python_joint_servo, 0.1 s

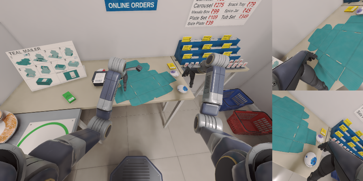R joints 28 51 -12 72 21 -91 -16, 606 -353 987, -9 -1 -100, 99 7 -9, 96, tips 15 -12 123, 21 106 124, 4 106 125, -13 107 122, -28 104 102. L joints -13 44 -7 84 -7 -98 20, 577 78 985, -9 -1 -100, -99 -6 9, 96, tips 15 12 123, 21 -106 124, 4 -106 125, -13 -107 122, -28 -104 102. Torso joints 613. Base. Head 0 50. Camera 111 5 1469, 64 0 -77, 0 -100 0
right.servo_j([0.494, 0.885, -0.209, 1.259, 0.360, -1.588, -0.278])
right.gripper.move(0.096)
right.move_thumb(0.015, -0.012, 0.123)
right.move_index(0.021, 0.106, 0.124)
right.move_middle(0.004, 0.106, 0.125)
right.move_ring(-0.013, 0.107, 0.122)
right.move_little(-0.028, 0.104, 0.102)
left.servo_j([-0.226, 0.769, -0.123, 1.465, -0.124, -1.709, 0.353])
left.gripper.move(0.096)
left.move_thumb(0.015, 0.012, 0.123)
left.move_index(0.021, -0.106, 0.124)
left.move_middle(0.004, -0.106, 0.125)
left.move_ring(-0.013, -0.107, 0.122)
left.move_little(-0.028, -0.104, 0.102)
torso.move(0.613)
base.move(0.000, 0.000, 0.000)
head.move(-0.001, 0.874)

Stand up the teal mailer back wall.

right.servo_j([0.496, 0.886, -0.208, 1.253, 0.361, -1.585, -0.282])
left.servo_j([-0.229, 0.772, -0.124, 1.459, -0.126, -1.708, 0.356])
base.move(0.003, -0.036, 0.075)
